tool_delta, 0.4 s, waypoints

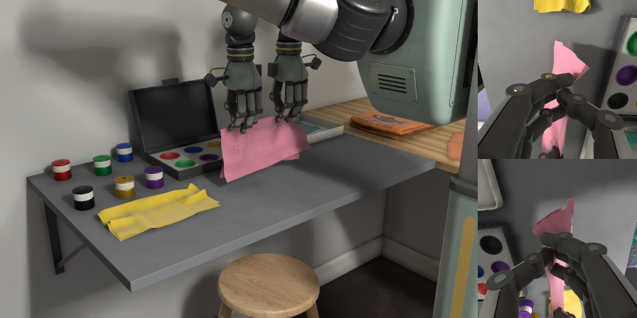R 112 328 1164, 0 100 0, 60 1 -80, 0, tips 0 -14 144, 23 -10 141, 0 3 147, -23 -4 145. L 3 327 1082, 1 100 1, -60 0 80, 0, tips 0 9 144, 23 9 141, 0 -6 148, -23 6 143. Base. Camera 479, 0 35 94, 100 1 0

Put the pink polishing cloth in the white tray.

R655470481500500500500t500523488i500498499m500484492r500491495 L345531482500501500500t500479488i500501499m500519491r500505497 B500500500
